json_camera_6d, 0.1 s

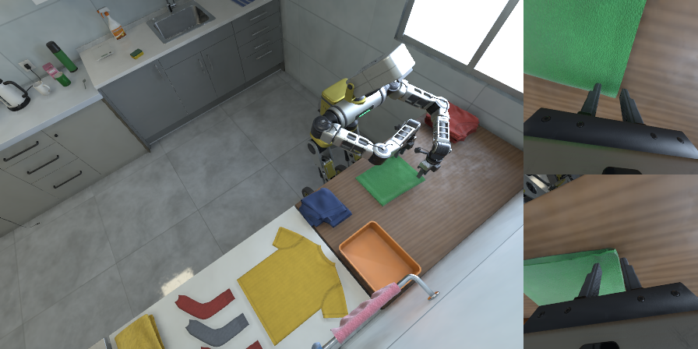R 795 -120 1467, 9 62 78, 87 -44 24, 35. L 876 -2 1384, 7 59 81, 87 -44 24, 34. Base. Camera 1345, -14 -50 -86
{"right": {"position": [0.795, -0.120, 1.467], "rotation": [-0.489, -0.653, 0.579, 0.867, -0.436, 0.241], "gripper": 0.035}, "left": {"position": [0.876, -0.002, 1.384], "rotation": [-0.493, -0.683, 0.540, 0.867, -0.438, 0.238], "gripper": 0.034}, "base": [0.000, 0.000, 0.000]}

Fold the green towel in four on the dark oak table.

{"right": {"position": [0.795, -0.113, 1.477], "rotation": [-0.489, -0.652, 0.579, 0.867, -0.436, 0.240], "gripper": 0.035}, "left": {"position": [0.877, 0.004, 1.393], "rotation": [-0.493, -0.682, 0.540, 0.867, -0.439, 0.238], "gripper": 0.034}, "base": [0.000, 0.000, 0.000]}
